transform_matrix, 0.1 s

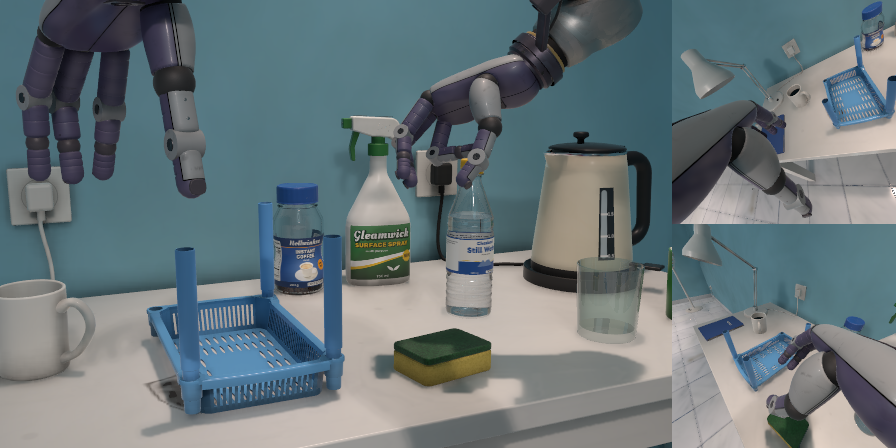R 624 -57 224, -14 53 -83, 97 25 0, 52, tips 17 19 137, 26 87 138, 5 88 137, -11 31 87. L 553 309 261, 0 0 -100, -99 -12 0, 106, tips 17 12 136, 28 -115 137, 6 -116 138, -18 -116 134. Camera 105 503 310, 76 -62 -18, -63 -77 -1
right matrix: -0.210 0.967 -0.144 0.624 0.806 0.254 0.534 -0.057 0.553 -0.004 -0.833 0.224; gripper: 0.052; thumb: 0.017 0.019 0.137; index: 0.026 0.087 0.138; middle: 0.005 0.088 0.137; ring: -0.011 0.031 0.087
left matrix: 0.121 -0.993 0.001 0.553 -0.993 -0.121 0.000 0.309 0.000 -0.001 -1.000 0.261; gripper: 0.106; thumb: 0.017 0.012 0.136; index: 0.028 -0.115 0.137; middle: 0.006 -0.116 0.138; ring: -0.018 -0.116 0.134

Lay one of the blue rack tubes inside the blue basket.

right matrix: -0.216 0.958 -0.189 0.636 0.695 0.287 0.659 -0.027 0.685 0.011 -0.728 0.205; gripper: 0.060; thumb: 0.016 0.013 0.137; index: 0.026 0.089 0.138; middle: 0.005 0.090 0.138
left matrix: 0.120 -0.993 0.001 0.553 -0.993 -0.120 0.000 0.309 0.001 -0.001 -1.000 0.261
